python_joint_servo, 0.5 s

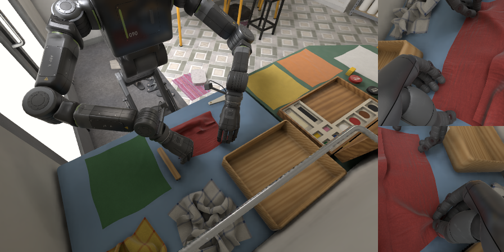R joints 69 36 -82 91 63 -48 13, 533 -82 20, -1 -1 -100, 71 71 -1, 0, tips 16 47 123, 21 59 125, 4 48 126, -12 48 122, -27 51 110. L joints 56 35 -61 91 58 -58 2, 537 103 18, -1 0 -100, -71 70 1, 44, tips 15 -18 125, 21 -80 126, 3 -75 126, -13 -79 122, -28 -79 110. Torso joints 267. Base. Camera 824 -219 663, -50 28 -82, 52 85 -2
right.servo_j([1.210, 0.629, -1.427, 1.591, 1.096, -0.846, 0.225])
right.gripper.move(0.000)
right.move_thumb(0.016, 0.047, 0.123)
right.move_index(0.021, 0.059, 0.125)
right.move_middle(0.004, 0.048, 0.126)
right.move_ring(-0.012, 0.048, 0.122)
right.move_little(-0.027, 0.051, 0.110)
left.servo_j([0.969, 0.603, -1.064, 1.580, 1.019, -1.017, 0.040])
left.gripper.move(0.044)
left.move_thumb(0.015, -0.018, 0.125)
left.move_index(0.021, -0.080, 0.126)
left.move_middle(0.003, -0.075, 0.126)
left.move_ring(-0.013, -0.079, 0.122)
left.move_little(-0.028, -0.079, 0.110)
torso.move(0.267)
base.move(0.000, 0.000, 0.000)

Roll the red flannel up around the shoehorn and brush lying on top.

right.servo_j([1.216, 0.640, -1.419, 1.621, 1.087, -0.854, 0.242])
right.move_thumb(0.017, 0.053, 0.121)
right.move_index(0.021, 0.055, 0.124)
right.move_middle(0.004, 0.046, 0.124)
right.move_ring(-0.012, 0.049, 0.122)
left.servo_j([0.976, 0.610, -1.059, 1.597, 1.023, -1.031, 0.048])
left.gripper.move(0.053)
left.move_thumb(0.015, -0.013, 0.125)
left.move_index(0.021, -0.081, 0.126)
left.move_middle(0.004, -0.080, 0.125)
left.move_ring(-0.012, -0.081, 0.122)
left.move_little(-0.028, -0.082, 0.109)
